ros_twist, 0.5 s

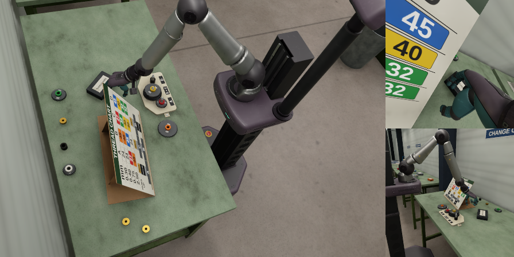R 532 -237 77, 0 0 -100, 90 -44 0, 50, tips 15 14 124, 24 79 125, 7 79 125, -10 40 66, -21 39 60. Base. Camera 717 571 1335, -32 -37 -87, -91 36 18

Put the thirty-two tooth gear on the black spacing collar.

twist: {linear: {x: 0.000, y: -0.008, z: -0.002}, angular: {x: 0.01, y: 0.00, z: 0.00}}
gripper: {position: 0.050}
thumb: {thumb_x: 0.000, thumb_y: 0.000, thumb_z: 0.000}
index: {index_x: 0.000, index_y: 0.000, index_z: 0.000}
middle: {middle_x: 0.000, middle_y: 0.000, middle_z: 0.000}
ring: {ring_x: 0.000, ring_y: 0.000, ring_z: 0.000}
little: {little_x: 0.000, little_y: 0.000, little_z: 0.000}
cmd_vel: {linear: {x: 0.000, y: -0.187}, angular: {z: 0.016}}
